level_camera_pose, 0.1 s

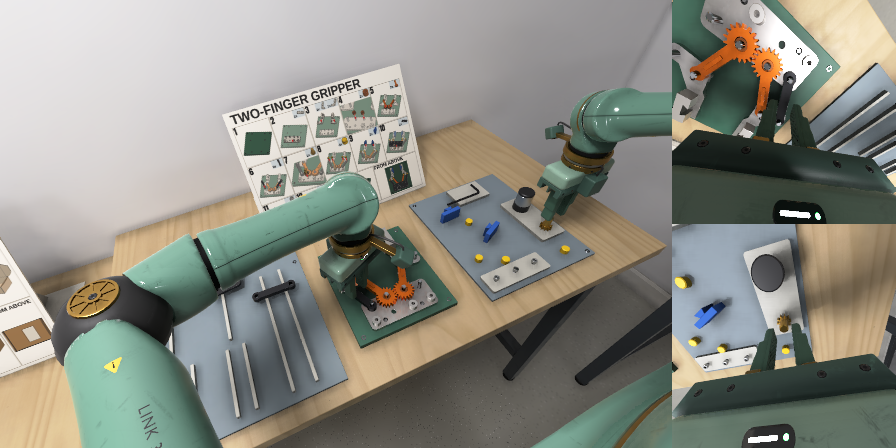R 396 497 472, 0 100 0, 93 0 38, 23. L -14 505 325, -1 100 0, -68 -1 -73, 20. Base. Camera 556, -7 72 69, 99 10 0
R599624368500600500593500538023 L496626331499600500432499427020 B500500500

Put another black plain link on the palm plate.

L494619332499600500423499437024
